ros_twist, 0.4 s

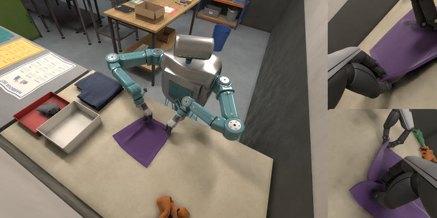R 460 -79 821, 1 1 -100, 27 96 1, 7, tips 17 38 123, 21 59 125, 4 60 125. L 458 96 828, 18 -2 -98, -98 10 -18, 0, tips 16 -41 123, 20 -56 125, 5 -55 124. Base. Camera 923 282 1684, -55 -29 -79, -54 84 7

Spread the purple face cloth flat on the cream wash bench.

right_twist: {linear: {x: 0.001, y: -0.015, z: 0.002}, angular: {x: 0.01, y: 0.00, z: 0.22}}
right_gripper: {position: 0.027}
right_thumb: {thumb_x: 0.000, thumb_y: -0.018, thumb_z: 0.001}
right_index: {index_x: 0.000, index_y: 0.015, index_z: 0.001}
right_middle: {middle_x: 0.000, middle_y: 0.015, middle_z: 0.001}
left_twist: {linear: {x: 0.000, y: 0.000, z: 0.000}, angular: {x: 0.00, y: 0.00, z: 0.00}}
left_gripper: {position: 0.000}
left_thumb: {thumb_x: 0.000, thumb_y: 0.000, thumb_z: 0.000}
left_index: {index_x: 0.000, index_y: 0.000, index_z: 0.000}
left_middle: {middle_x: 0.000, middle_y: 0.000, middle_z: 0.000}
cmd_vel: {linear: {x: 0.000, y: 0.000}, angular: {z: 0.000}}
